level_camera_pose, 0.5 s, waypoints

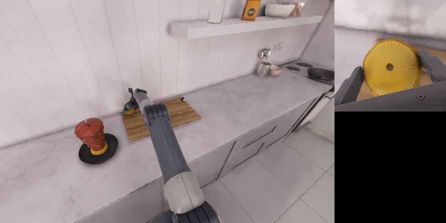R -280 628 796, -52 77 37, 58 1 82, 89. Base. Camera 701, 0 63 77, 100 0 0
R430657449448577537558501582089 B500500500

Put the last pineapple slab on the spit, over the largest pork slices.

R425623420439577518529501596088
